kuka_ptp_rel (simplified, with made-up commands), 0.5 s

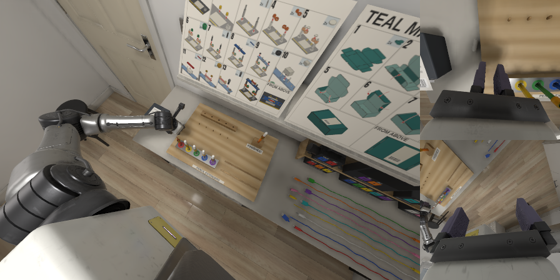R joints 114 73 -72 130 -55 115 -90, 300 -330 596, 0 0 -100, -39 -92 0, 94. L joints 3 65 -37 120 31 -64 46, 381 375 124, 37 5 -93, -7 -99 -8, 19. Torso joints 551. Base. Head 37 69. Camera 205 34 814, 29 22 -93, 60 -80 0

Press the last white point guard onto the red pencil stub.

L: PTP_REL {A1 10.19, A2 -6.50, A3 -5.39, A4 -24.92, A5 21.32, A6 -4.77, A7 -26.49}
